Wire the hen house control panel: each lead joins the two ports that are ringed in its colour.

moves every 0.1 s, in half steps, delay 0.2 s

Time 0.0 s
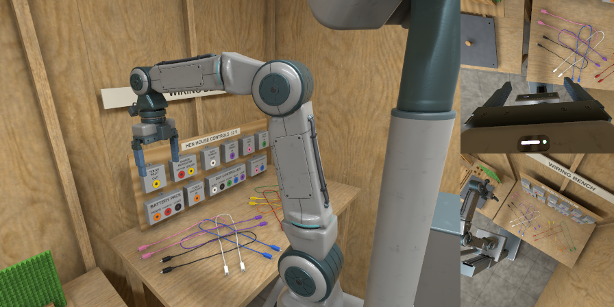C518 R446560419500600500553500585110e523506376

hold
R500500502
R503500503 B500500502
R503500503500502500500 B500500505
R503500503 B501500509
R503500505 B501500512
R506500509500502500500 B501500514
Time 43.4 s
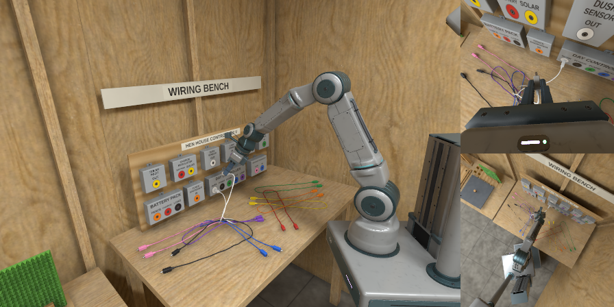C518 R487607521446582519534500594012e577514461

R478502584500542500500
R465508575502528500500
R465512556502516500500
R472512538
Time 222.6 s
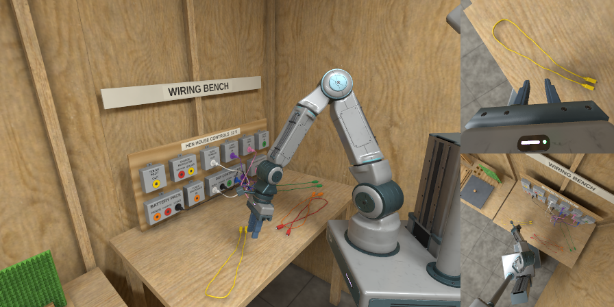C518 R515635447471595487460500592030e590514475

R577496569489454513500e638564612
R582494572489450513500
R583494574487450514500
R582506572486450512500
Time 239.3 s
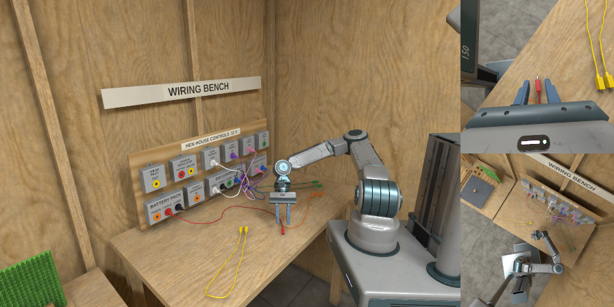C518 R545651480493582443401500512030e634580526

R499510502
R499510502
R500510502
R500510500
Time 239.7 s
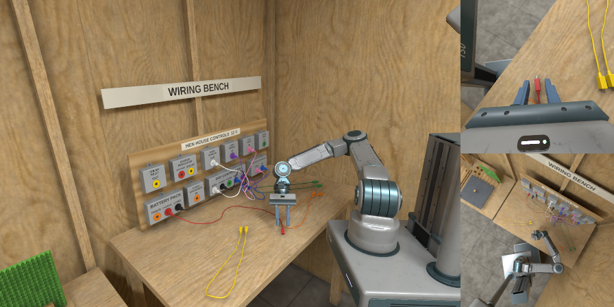C518 R545653481493582443401500512030e633581526

R499510502
R499510502
R498512500
R500512500
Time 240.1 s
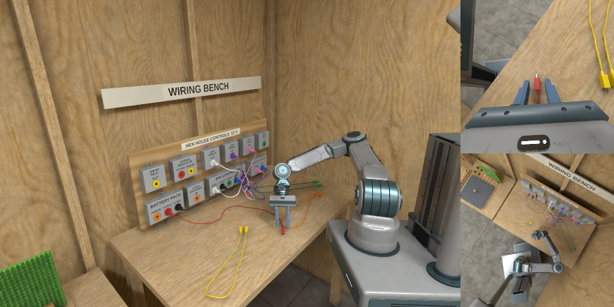C518 R545655481493582443401500512030e633582526

R500512500
R500510500
R500510500
R500510500
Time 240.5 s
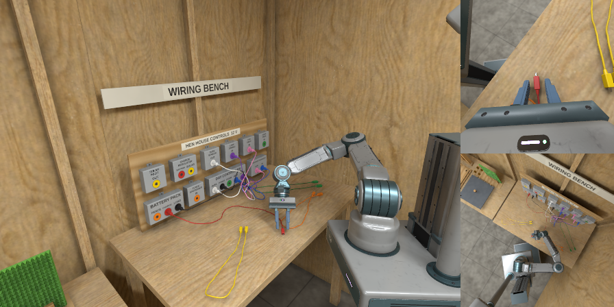C518 R545658481493582443401500512030e632583526

R500510500
R500508500
R500506500
R500506500
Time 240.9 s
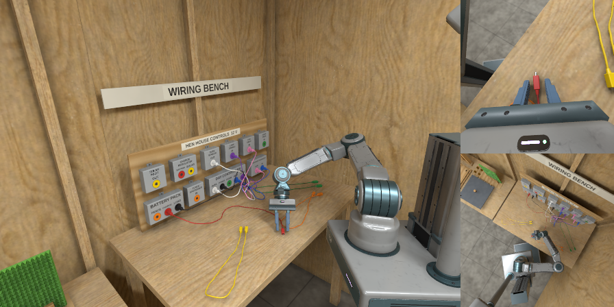C518 R545660481493582443401500512030e632584527

R500506500
R500500500
hold
hold
hold
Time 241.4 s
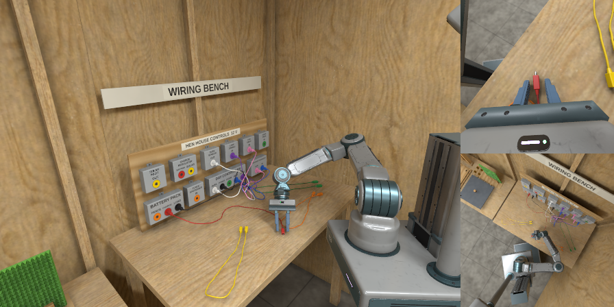C518 R545660481493582443401500512030e632584527

hold
hold
R502500500500500500469
hold
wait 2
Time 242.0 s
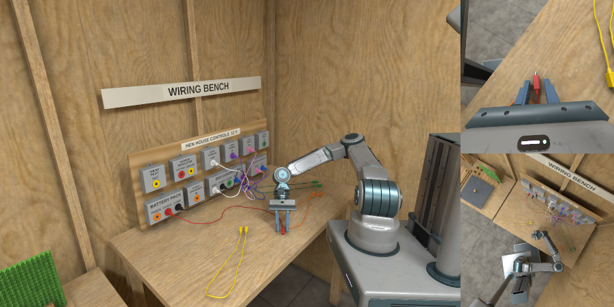C518 R545660481493582443401500512012e632584527

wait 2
R492486510500504500500
R483468523500508500500
R473446540500514500500
R467432548500518500500
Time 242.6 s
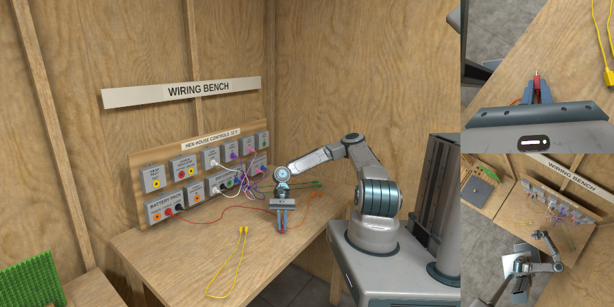C518 R544657483492582443401500515012e632582526

R461420557500520500500e500470494
R458416562500522500500e494468493
R457414565498522500500
R456412563500522500500
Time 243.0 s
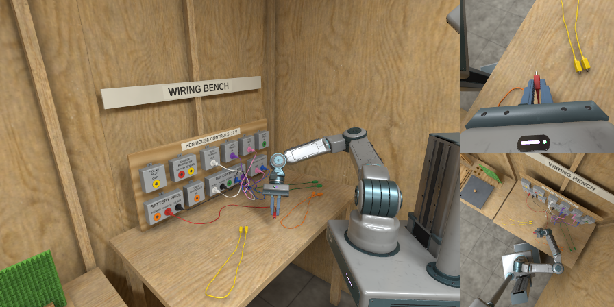C518 R536642494484582445404500528012e632576525

R452412562500524500500
R447414559500528500500
R438418555500536500500e475462492
R430422549500544502500
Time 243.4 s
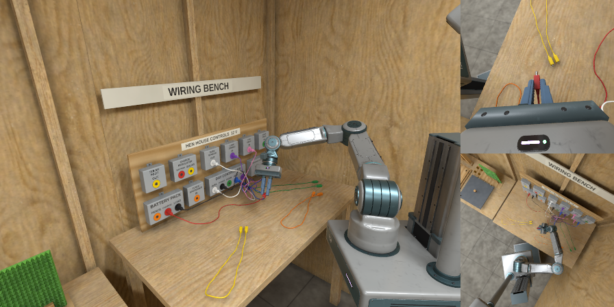C518 R527625507475582448410501544012e628567523

R423434538500552502500
R420446524500556502500
R420462510500558500500
R422476501500558500500
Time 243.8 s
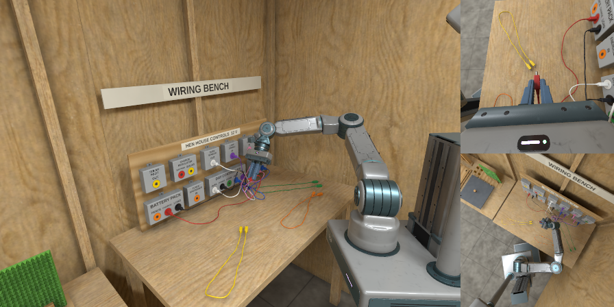C518 R512611515459582460430500571012e622557520

R424486492500558502500
R425492488500558502500
R426494484502560500500
R426496484502560500500e425418430
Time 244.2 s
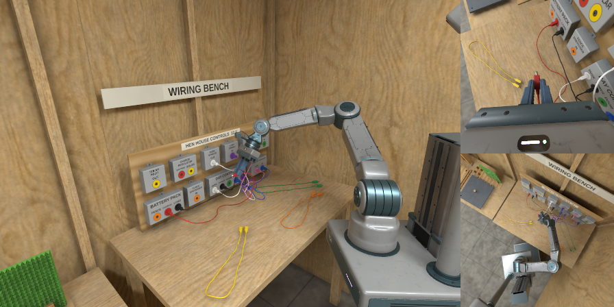C518 R498607514448582476459500591011e616547515

R426496484500558500500e416422420
R428496485500558500500e405430411
R426494486500558500500
R426492484502558500500
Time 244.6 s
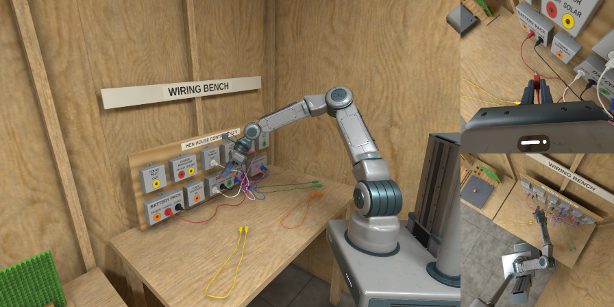C518 R481607511443582501503501600011e596528497

R426492486500558500500
R426492486500558502500
R423496489500558500500
R420498495502556500500
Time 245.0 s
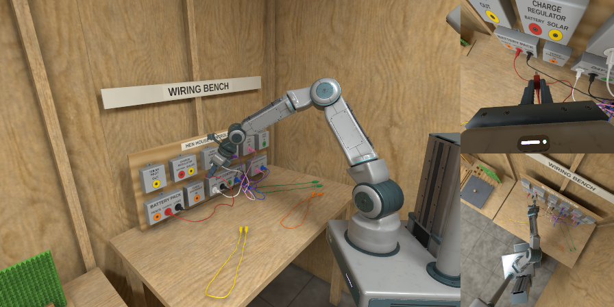C518 R466605508448582523542501591011e576521478

R422508511502546500500
R428516526502532500500
R447520534500518500500
R462516530e464540520
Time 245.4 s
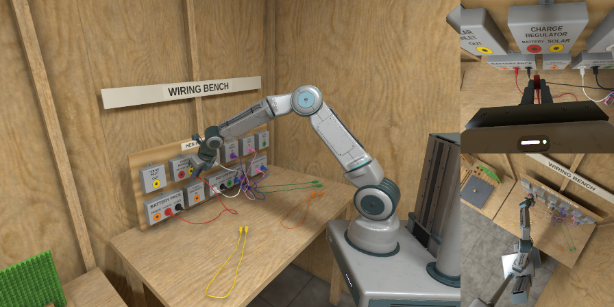C518 R453606508457582538567500574011e561525471

R484508517e485522516
R496502507
hold
hold
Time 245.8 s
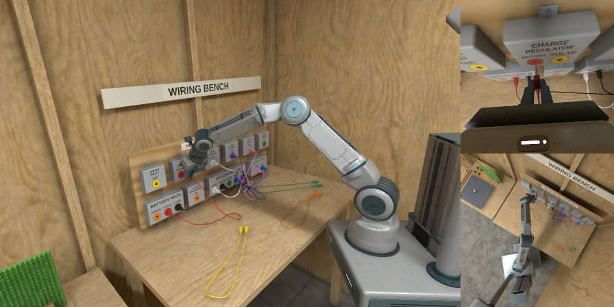C518 R446608513459582540570500571011e553533474

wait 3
R498500500
R495498503
R491498506
R489498507
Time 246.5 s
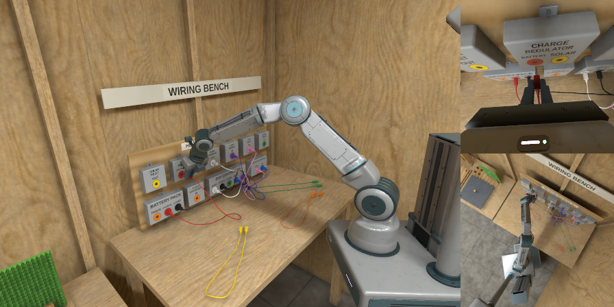C518 R446608513459582540570500571011e552534474

R489498507
R492498508
R492498508
R492500510
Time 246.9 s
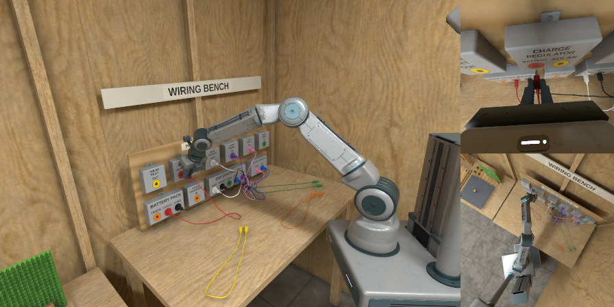C518 R444608514459582540570500571011e551536475

R490500509
R490500509
R492500508
R492498508
